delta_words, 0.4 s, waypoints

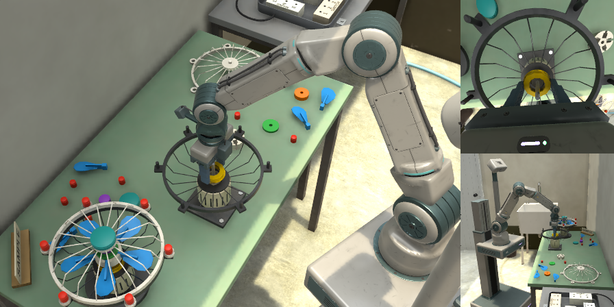R -44 1061 824, -1 100 0, 54 0 84, 55. Base. Camera 1199, 0 77 64, 100 0 0

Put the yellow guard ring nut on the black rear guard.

R right 1 down 11 away 1 close 5 B500500500
